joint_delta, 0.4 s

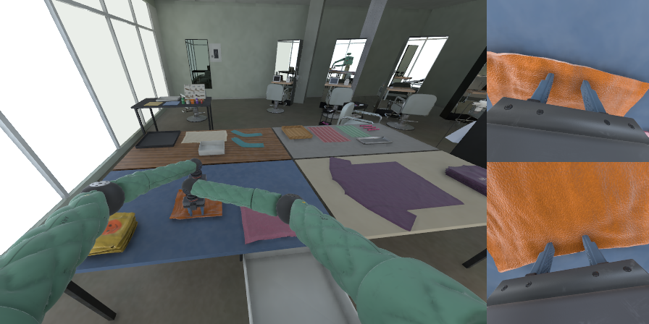R joints 60 4 -81 69 59 -85 64, 807 183 822, 0 0 -100, 0 -100 0, 55. L joints 73 20 -96 50 85 -70 31, 998 186 820, 0 0 -100, 0 -100 0, 53. Torso joints 816. Base. Head -7 33. Camera 157 -8 1594, 83 -10 -55, -12 -99 0

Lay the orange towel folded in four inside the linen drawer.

R498499499495499502497490 L496496502492501501496490 B500500500
